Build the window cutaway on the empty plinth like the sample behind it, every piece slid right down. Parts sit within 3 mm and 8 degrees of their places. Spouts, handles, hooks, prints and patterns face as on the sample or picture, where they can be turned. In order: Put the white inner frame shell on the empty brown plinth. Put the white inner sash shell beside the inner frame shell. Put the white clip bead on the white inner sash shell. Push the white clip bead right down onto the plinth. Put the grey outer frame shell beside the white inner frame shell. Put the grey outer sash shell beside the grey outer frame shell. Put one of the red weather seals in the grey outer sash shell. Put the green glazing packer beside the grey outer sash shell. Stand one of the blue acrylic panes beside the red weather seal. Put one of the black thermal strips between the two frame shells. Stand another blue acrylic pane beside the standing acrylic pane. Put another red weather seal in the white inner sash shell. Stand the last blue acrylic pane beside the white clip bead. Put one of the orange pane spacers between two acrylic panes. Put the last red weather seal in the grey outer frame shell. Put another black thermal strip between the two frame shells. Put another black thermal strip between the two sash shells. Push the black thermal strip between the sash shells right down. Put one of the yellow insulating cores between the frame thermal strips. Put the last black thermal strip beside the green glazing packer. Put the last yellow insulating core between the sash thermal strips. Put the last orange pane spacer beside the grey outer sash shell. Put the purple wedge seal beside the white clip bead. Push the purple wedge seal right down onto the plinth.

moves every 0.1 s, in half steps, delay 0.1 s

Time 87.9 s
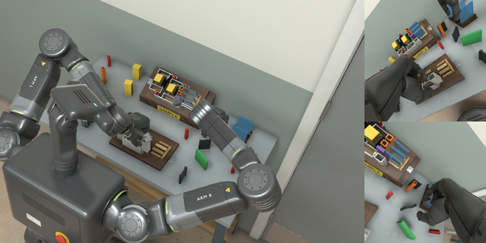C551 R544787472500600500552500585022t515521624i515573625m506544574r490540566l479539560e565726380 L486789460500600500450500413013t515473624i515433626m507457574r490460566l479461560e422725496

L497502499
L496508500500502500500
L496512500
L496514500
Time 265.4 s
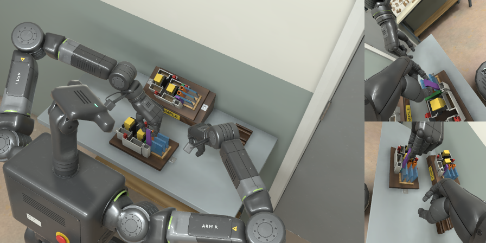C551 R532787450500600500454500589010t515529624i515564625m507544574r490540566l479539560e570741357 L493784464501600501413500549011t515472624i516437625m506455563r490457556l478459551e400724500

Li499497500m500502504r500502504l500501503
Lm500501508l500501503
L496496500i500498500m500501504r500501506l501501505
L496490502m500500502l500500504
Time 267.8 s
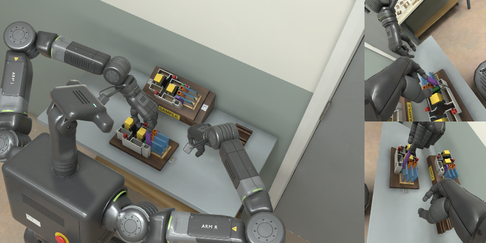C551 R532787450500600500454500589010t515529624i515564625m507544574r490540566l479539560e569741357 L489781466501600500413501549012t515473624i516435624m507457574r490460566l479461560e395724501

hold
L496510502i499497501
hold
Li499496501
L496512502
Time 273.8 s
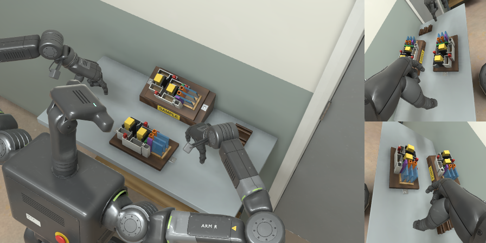C551 R532787450500600500454500589055t515499624i515594625m507544575r490540566l479539560e570741357 L443772495500600500400500495055t515501624i515406625m507457574r490460566l479461560e343736486

hold
hold
hold
hold
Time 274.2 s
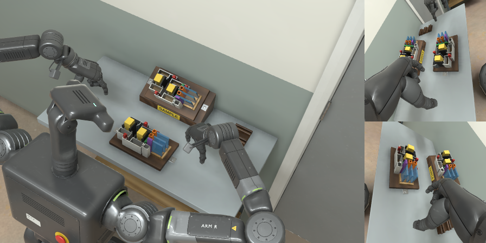C551 R532787450500600500454500589055t515499624i515594625m507544575r490540566l479539560e570741357 L443772495500600500400500495055t515501624i515406625m507457574r490460566l479461560e343736486

hold
hold
hold
hold
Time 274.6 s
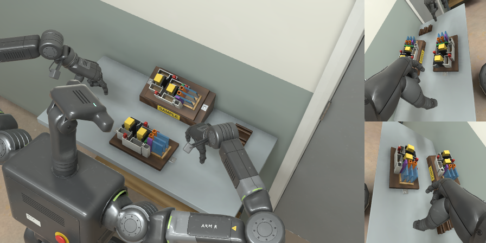C551 R532787450500600500454500589055t515499624i515594625m507544575r490540566l479539560e570741357 L443772495500600500400500495055t515501624i515406625m507457574r490460566l479461560e343736486

done
